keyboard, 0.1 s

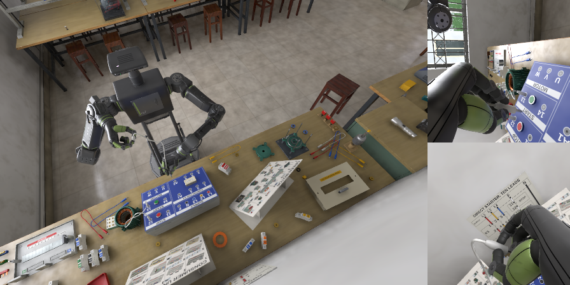R -332 639 395, 96 25 -13, -13 -1 -99, 0, tips 18 36 106, 19 56 107, 7 45 63, -10 43 56, -22 41 51. L -279 974 400, -17 72 -67, 98 5 -19, 1, tips 14 -38 124, 22 -56 127, 3 -52 125, -13 -47 121, -27 -49 110. Base. Camera 2018, -4 86 51, 100 4 0

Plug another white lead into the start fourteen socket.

R> a16 f22 s1 q2 j1 L> a9 f2 s5 k1 x1
